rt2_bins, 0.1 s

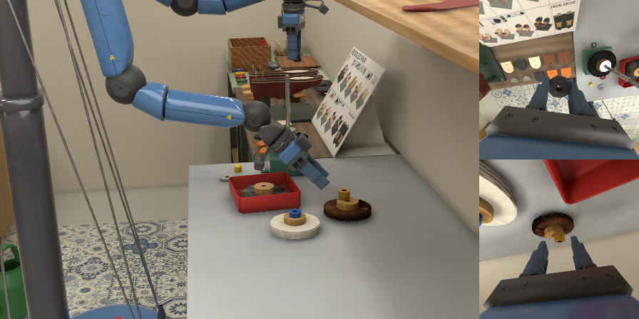R 568 -409 88, 66 -26 -71, 37 93 0, 46. L 680 77 308, 0 0 -100, -54 -84 0, 38. Base. Camera -56 -1913 682, 25 91 -32, 96 -28 -4

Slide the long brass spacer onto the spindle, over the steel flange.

0 131 127 126 128 128 128 131 128 128 128 128 128 128 178 128 128 128
